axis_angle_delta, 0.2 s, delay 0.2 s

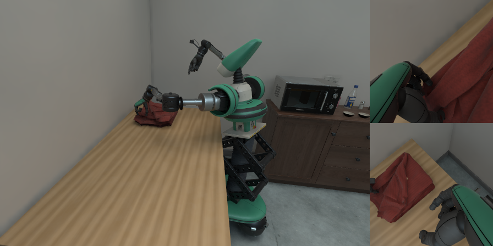R 462 36 1166, -22 64 -73, 76 -36 -54, 27, tips 15 18 124, 15 76 125, 6 43 74, -10 40 66, -21 39 59. L 637 370 859, -5 -3 -100, -88 -47 6, 35, tips 15 -12 125, 15 -80 126, 7 -44 74, -10 -40 66, -21 -39 59. Base. Camera -498 1199 1434, 59 -69 -42, -75 -66 4

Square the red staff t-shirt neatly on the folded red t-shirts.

right position: 0.0 0.0 0.0; thumb: 0.0 0.0 0.0; index: 0.0 0.0 0.0; middle: 0.0 0.0 0.0; ring: 0.0 0.0 0.0; little: 0.0 0.0 0.0
left position: -0.1 0.0 -0.8; rotation: 0.46 -0.89 0.02 3.4; gripper: 1.9; thumb: 0.0 -1.0 -0.1; index: 0.1 1.3 -0.1; middle: 0.0 0.0 -0.5; ring: 0.0 0.0 -0.5; little: 0.1 -0.1 -0.4
base: 0.0 0.0 0.0
